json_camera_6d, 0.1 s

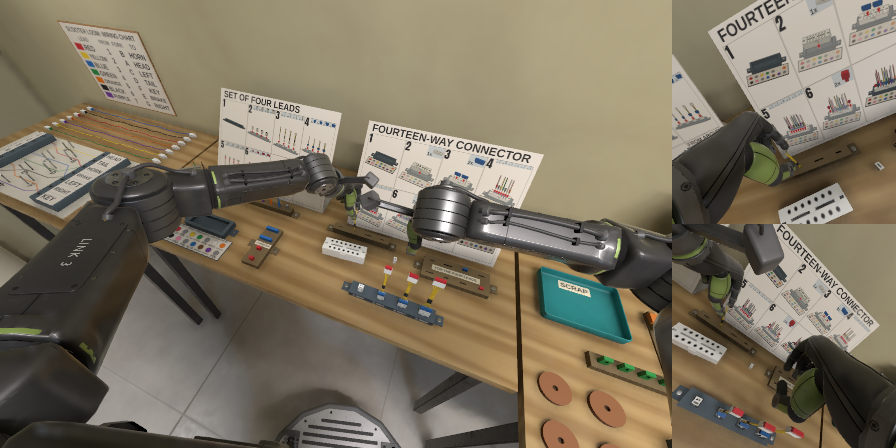R 164 40 571, 0 66 75, 37 -70 62, 7, tips 18 31 106, 18 63 108, 6 44 74, -10 40 66, -22 39 60. L 53 -36 724, 21 69 69, -32 71 -62, 10, tips 15 -29 125, 15 -64 126, 6 -44 74, -10 -40 66, -22 -39 59. Base. Head 6 49. Camera 1426, 0 -66 -75
{"right": {"position": [0.164, 0.040, 0.571], "rotation": [-0.928, -0.276, 0.250, 0.372, -0.695, 0.615], "gripper": 0.007, "thumb": [0.018, 0.031, 0.106], "index": [0.018, 0.063, 0.108], "middle": [0.006, 0.044, 0.074], "ring": [-0.010, 0.040, 0.066], "little": [-0.022, 0.039, 0.060]}, "left": {"position": [0.053, -0.036, 0.724], "rotation": [0.924, 0.086, -0.373, -0.319, 0.714, -0.624], "gripper": 0.010, "thumb": [0.015, -0.029, 0.125], "index": [0.015, -0.064, 0.126], "middle": [0.006, -0.044, 0.074], "ring": [-0.010, -0.040, 0.066], "little": [-0.022, -0.039, 0.059]}, "base": [0.000, 0.000, 0.000], "head": [0.104, 0.850]}

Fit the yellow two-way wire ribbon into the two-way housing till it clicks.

{"right": {"position": [0.164, 0.040, 0.571], "rotation": [-0.928, -0.276, 0.250, 0.372, -0.695, 0.615], "gripper": 0.006, "thumb": [0.018, 0.031, 0.106], "index": [0.018, 0.062, 0.108], "middle": [0.006, 0.044, 0.074], "ring": [-0.010, 0.040, 0.066], "little": [-0.021, 0.039, 0.060]}, "left": {"position": [0.052, -0.018, 0.744], "rotation": [0.924, 0.086, -0.373, -0.318, 0.715, -0.623], "gripper": 0.010, "thumb": [0.015, -0.029, 0.125], "index": [0.015, -0.064, 0.125], "middle": [0.006, -0.044, 0.074], "ring": [-0.010, -0.040, 0.066], "little": [-0.021, -0.039, 0.059]}, "base": [0.000, 0.000, 0.000], "head": [0.104, 0.850]}
